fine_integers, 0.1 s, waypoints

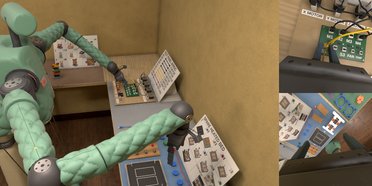R 729 -595 434, 0 0 -100, -65 -76 0, 110. L 695 582 41, 57 0 -82, -1 -100 0, 22. Base. Camera 423 -1307 1246, 17 81 -56, 98 -19 2
72928,-59468,43439,-29499,10793,13,11000,69470,58201,4121,29958,-169,9401,2166,0,0,0

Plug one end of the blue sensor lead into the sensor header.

72922,-59467,43418,-29497,10792,16,11000,67770,58108,7797,29879,-133,9494,2166,1,2,-3
